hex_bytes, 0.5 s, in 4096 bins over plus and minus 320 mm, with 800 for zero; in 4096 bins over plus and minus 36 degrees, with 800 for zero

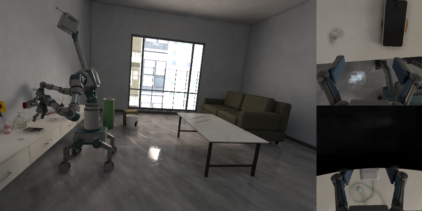R -1423 402 1887, -37 93 -5, -14 -1 99, 68. L -1066 473 1418, -35 94 -1, -4 0 100, 96. Base. Camera 591, 1 17 98, 100 -8 0

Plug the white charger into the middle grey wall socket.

6B180974B80080080037C800800800800800800013800800800
